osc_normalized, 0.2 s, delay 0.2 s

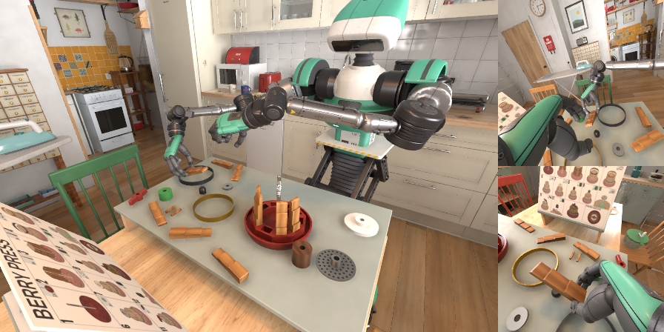R 601 -353 189, -26 40 -88, 96 19 -20, 23, tips 15 27 124, 23 65 125, 6 65 125, -10 43 56, -22 42 51. L 550 -166 339, -19 -44 -88, -54 79 -28, 40, tips 15 -19 124, 24 -74 125, 7 -74 125, -10 -40 66, -22 -39 59. Base. Camera 978 359 595, -62 -64 -45, -70 71 -3

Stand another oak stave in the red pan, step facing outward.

[-0.136, 0.231, 0.084, 0.307, 0.210, 0.005, 0.84, 0.000, 0.000, 0.000, 0.000, 0.000, 0.000, 0.000, 0.000, 0.000, 0.000, 0.000, 0.000, 0.000, 0.000, 0.000, 0.000, 0.000, 0.000, 0.000, 0.000, 0.000, 0.15, 0.000, 0.000, 0.000, 0.000, 0.000, 0.000, 0.000, 0.000, 0.000, 0.000, 0.000, 0.000, 0.000, 0.000, 0.000, 0.000, 0.000, 0.000]
